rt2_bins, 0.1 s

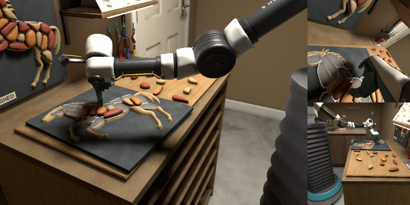R 548 -502 68, 0 0 -100, 1 -100 0, 46, tips 14 4 124, 15 87 125, 6 43 74, -10 40 66, -21 39 59. Base. Camera 515 309 471, -17 -86 -47, -98 20 -1

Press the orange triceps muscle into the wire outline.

0 128 131 133 128 128 128 142 128 128 128 128 128 128 128 128 128 128 128 128 128 128 128 128 128 128
